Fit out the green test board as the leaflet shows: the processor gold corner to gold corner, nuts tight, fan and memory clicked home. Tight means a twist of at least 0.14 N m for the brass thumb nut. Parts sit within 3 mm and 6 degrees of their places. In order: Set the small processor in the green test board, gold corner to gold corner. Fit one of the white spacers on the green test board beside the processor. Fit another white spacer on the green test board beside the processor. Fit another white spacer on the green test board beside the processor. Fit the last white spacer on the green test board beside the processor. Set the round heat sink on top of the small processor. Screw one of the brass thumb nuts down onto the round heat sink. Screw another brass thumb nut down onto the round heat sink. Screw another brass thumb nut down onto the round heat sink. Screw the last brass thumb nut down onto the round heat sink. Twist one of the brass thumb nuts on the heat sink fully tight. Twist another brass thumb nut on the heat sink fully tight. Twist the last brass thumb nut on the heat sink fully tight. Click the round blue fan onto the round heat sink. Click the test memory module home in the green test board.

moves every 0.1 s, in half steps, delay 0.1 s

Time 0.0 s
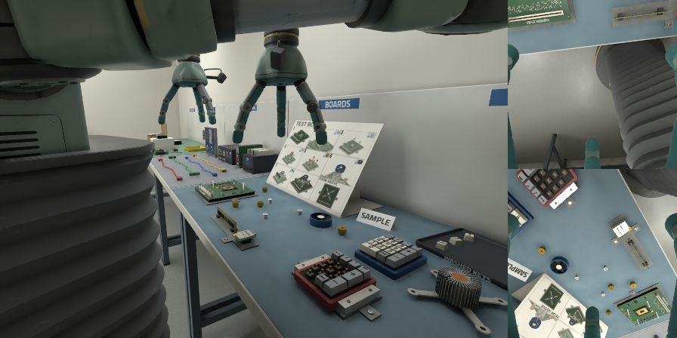C513 R515508368500600500421500561142t500418647i571541647m429541647e548469310 L459503431500600500579500439142t500582647i571459647m429459647e394452455

R497498498 L498498499
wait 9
B500501504
B499504513
B497508526
B496513540
B495517552
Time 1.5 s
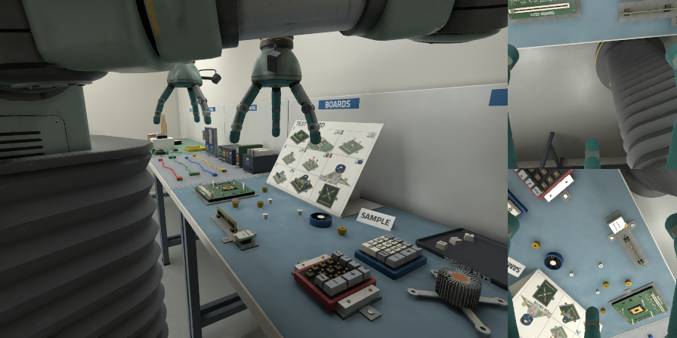C513 R512509373499600500418499558142t500418647i571541647m429541647e548469315 L453503433499600500582501443142t500582647i571459647m429459647e388452455

B494520562
R495496502 B492522570
B492524577
L498496495 B491525581
B491525582
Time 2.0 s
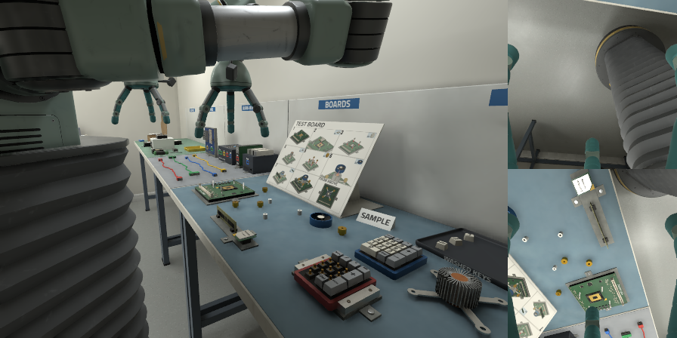C513 R487508400500600500407500537142t500418647i571541647m429541647e537469349 L415503444500600500593500464142t500582647i571459647m429459647e350452451

B491525580
B492524577
B493522571
B494519562
B495516551
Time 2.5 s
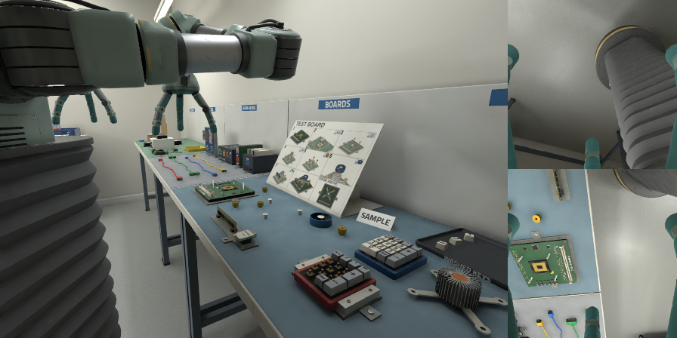C513 R452508422500600500401500511142t500418647i571541647m429541647e514469387 L371503445500600500599500490142t500582647i571459647m429459647e307452434

B496513540
B497509527
B499504513
hold
hold
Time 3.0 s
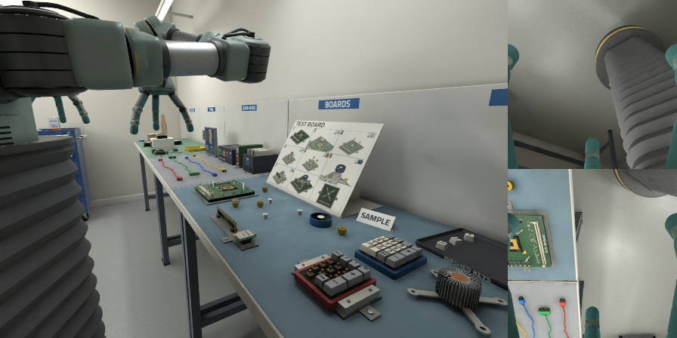C513 R437508427500600500400500500142t500418647i571541647m429541647e500469402 L354503442500600500600500500142t500582647i571459647m429459647e289452422

hold
hold
hold
R502500492500498500500t500502500i498499500m502499500
R512506486500496500500t500511500i491495500m509495500
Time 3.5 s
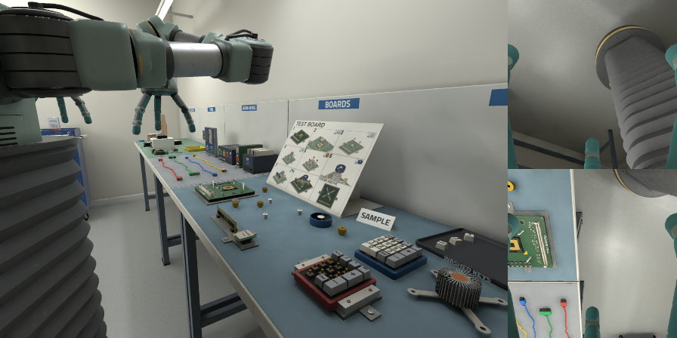C513 R438508427500600500400500500142t500418647i571541647m429541647e501469402 L356503443500600500600500500142t500582647i571459647m429459647e289452422

R525514480500494500500t500512500i490494500m510494500
R534520471500492500500t500510500i491495500m509495500
R543524464500490500500t500507499i491495499m509495499
R548528458500488500500t500506500i491495500m509495500
R552530456500488500500t500505500i491495500m509495500
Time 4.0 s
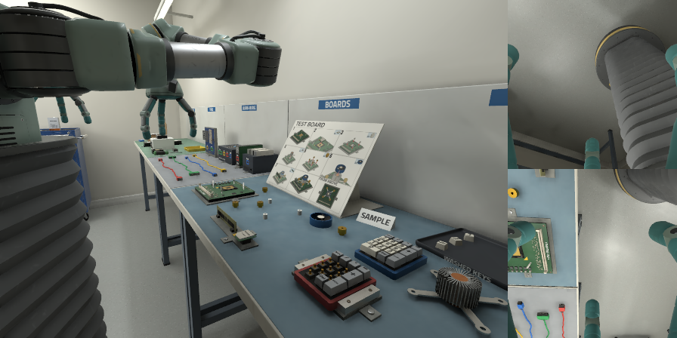C513 R444512423500600500400500496115t500434647i556533647m444533647e505471397 L356503443500600500600500500142t500582647i571459647m429459647e289452422

R555532455500486500500t500506500i490494500m510494500
R555532455501486498500t500507500i490494500m510494500
R557532456501486498500t500508500i490494500m510494500
R555532455501486498500t500508500i490494497m510494497
R555532455500488500500t500508500i490494493m510494493
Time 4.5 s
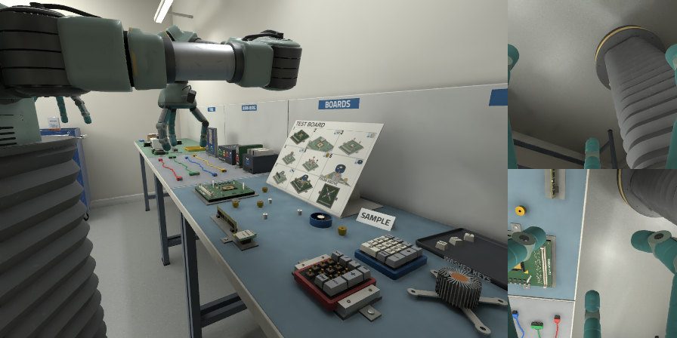C513 R455518415500600500401500487086t500444647i542524647m458524647e514474383 L356503443500600500600500500142t500582647i571459647m429459647e289452422

R555532455500486500500t500508500i490494489m510494489
R556532453500488500500t500509499i495497494m505497494
R556532453500486500500t500512494i496498495m504498495
R556532453500486500500t500512490
R555532455500486500500t500511493i496498498m504498498
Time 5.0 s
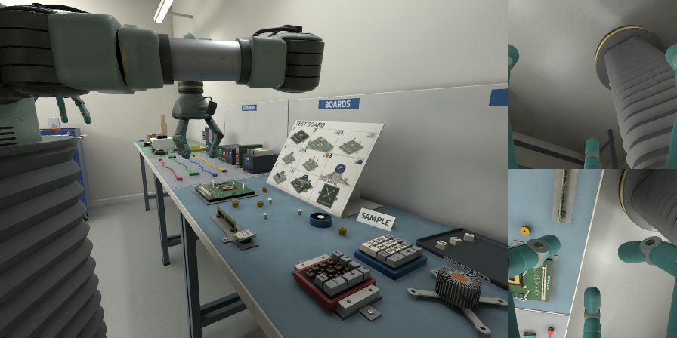C513 R466525407499600500402500478057t500460643i530517636m470517636e520477367 L356503443500600500600500500142t500582647i571459647m429459647e289452422

R555532455501486498500t500515497i483490491m517490491
R555532455501486498500t500499501i501500500m499500500
R555532455501488498500t500499496i502501500m498501500
R555532455500488500500t500495496i509505503m491505503
R555532455500488500500
